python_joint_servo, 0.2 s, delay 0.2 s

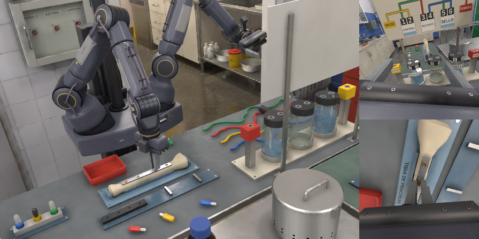R joints -58 56 -49 106 31 43 67, 422 -54 54, 0 0 -100, 94 33 0, 8. L joints 65 6 -20 113 90 85 25, 318 544 299, 100 -4 -8, -6 -96 -27, 110. Torso joints 539. Base. Camera 1340 -429 741, -78 41 -47, 51 86 -9
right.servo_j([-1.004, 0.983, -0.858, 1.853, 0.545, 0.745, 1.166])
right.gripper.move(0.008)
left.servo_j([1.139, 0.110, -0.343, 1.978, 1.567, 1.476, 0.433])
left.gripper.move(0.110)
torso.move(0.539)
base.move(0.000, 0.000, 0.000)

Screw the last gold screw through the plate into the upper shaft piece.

right.servo_j([-1.118, 1.117, -1.052, 1.862, 0.808, 0.845, 1.869])
right.gripper.move(0.000)
